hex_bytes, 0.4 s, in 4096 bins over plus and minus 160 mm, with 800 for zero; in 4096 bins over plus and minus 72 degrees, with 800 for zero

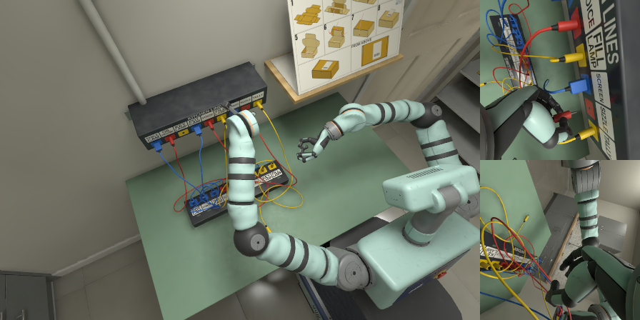R 173 730 421, -84 50 21, -24 0 -97, 13, tips 15 22 90, 14 58 91, 5 37 63. L 22 661 507, 41 31 86, 28 -94 20, 3, tips 15 -27 90, 16 -46 92, 6 -38 53. Base. Camera 1806, -3 88 47, 100 3 0

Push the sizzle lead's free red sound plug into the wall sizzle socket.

8088037FD800800800D6B8008008008008008008008008007FE7FD809800800800FFF7E98498407F07C186F8007FF7F3800800800
